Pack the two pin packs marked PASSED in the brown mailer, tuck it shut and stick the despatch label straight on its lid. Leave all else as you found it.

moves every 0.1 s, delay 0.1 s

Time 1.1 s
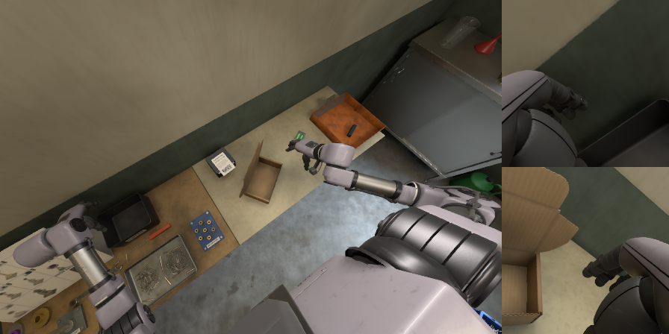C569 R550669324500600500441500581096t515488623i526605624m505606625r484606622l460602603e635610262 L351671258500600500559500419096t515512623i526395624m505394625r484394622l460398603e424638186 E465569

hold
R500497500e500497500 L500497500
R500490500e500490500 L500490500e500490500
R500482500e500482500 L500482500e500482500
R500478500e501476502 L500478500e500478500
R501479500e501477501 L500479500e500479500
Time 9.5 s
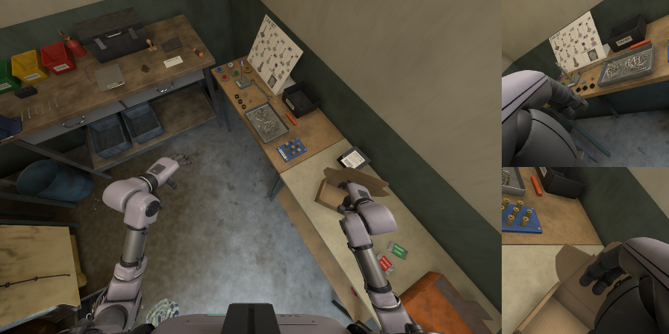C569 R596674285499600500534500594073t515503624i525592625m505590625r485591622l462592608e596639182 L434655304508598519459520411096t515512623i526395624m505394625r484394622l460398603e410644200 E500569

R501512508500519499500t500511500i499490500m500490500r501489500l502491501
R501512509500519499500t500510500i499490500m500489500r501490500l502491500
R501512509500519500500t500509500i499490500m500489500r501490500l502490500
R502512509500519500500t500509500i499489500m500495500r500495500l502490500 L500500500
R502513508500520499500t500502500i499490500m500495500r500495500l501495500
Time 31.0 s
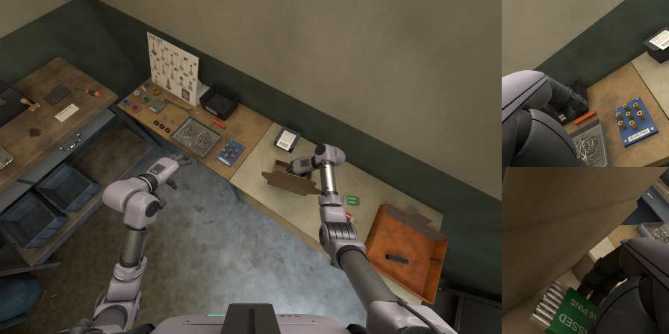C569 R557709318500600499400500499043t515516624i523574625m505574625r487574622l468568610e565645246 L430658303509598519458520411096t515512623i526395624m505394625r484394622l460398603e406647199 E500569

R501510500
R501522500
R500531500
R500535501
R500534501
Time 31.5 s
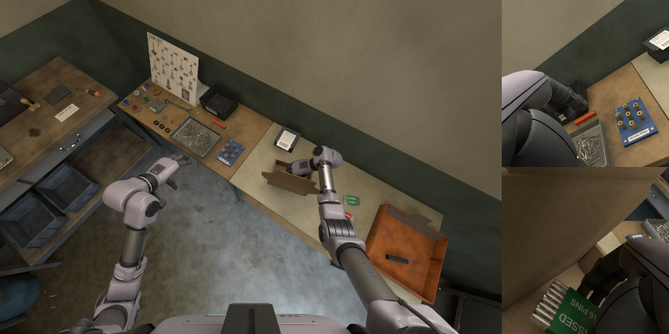C569 R557717318500600499400500499043t515516624i523574625m505574625r487574622l468568610e564643249 L430658303508598519458520411096t515512623i526395624m505394625r484394622l460398603e406647199 E500569

R500527501
R500520500
R500512500
hold
hold
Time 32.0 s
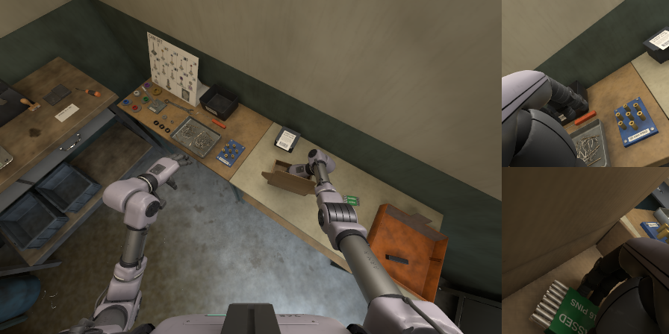C569 R557731318500600499400500499043t515516624i523574625m505574625r487574622l468568610e563636260 L430658303509598519458521411096t515512623i526395624m505394625r484394622l460398603e406648199 E500569

hold
hold
R500501500t501519496i499490498m500494498r500497499
Rt499500500i500499500m500499500r500499500
Rt500499500i500501500m500501500r500501500l500501500
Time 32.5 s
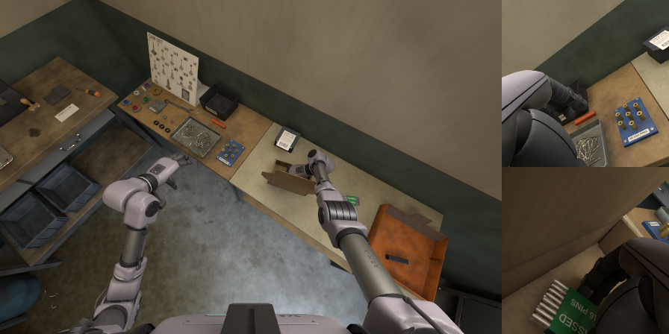C569 R557731318500600500400500499044t515515624i523574625m505574625r487574622l468568610e563635261 L430658303509598519458520411096t515512623i526395624m505394625r484394622l460398603e406647199 E500569

hold
Rt500501500i500501500m500501500r500502500l500502500
Rt500501500i500501500m500501500l500502500
Rt500496500i500505500m500505500r500505500l499505500
Rt500494500i501508500m500508500r499508500l498511500
Rt500493500i501509500m500509500r499509500l497512500
Rt500497500i500505500m500505500
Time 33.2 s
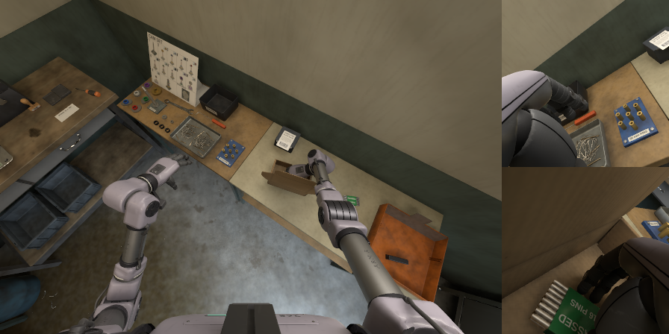C569 R557731318500600500400500499058t515509624i524582626m505582625r486582622l466577610e563635261 L430658303509598519458520411096t515512623i526395624m505394625r484394622l460398603e406647199 E500569

Rl499505500
Rt500501500l499503500
R500493501
R500480501t500501500
R501469499500501500500
R503459498500502500500
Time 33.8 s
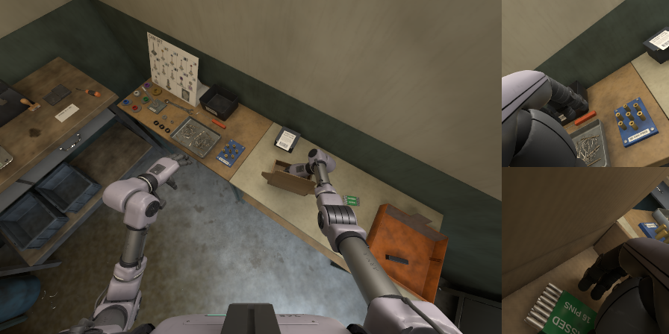C569 R557727319500600500400500499062t515508624i524585626m505585625r486586622l464585610e563639256 L430658303509598519458521411096t515512623i526395624m505394625r484394622l460398603e406648199 E500569

R508458497500505500500
R519471493500511500500
R528485489500517500500
R532495487499520501500
R531500489500520501500
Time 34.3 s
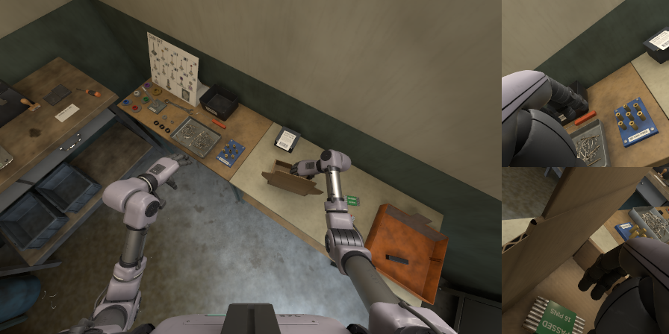C569 R564711316501600500401501515062t515508624i524585626m505585625r486586622l464585610e571647239 L430658303509598519458520411096t515512623i526395624m505394625r484394622l460398603e406647199 E500569

R532501489500520500500
R532502488500519500500
R531502489500519500500
R531501489500520500500
R531501488501520500500
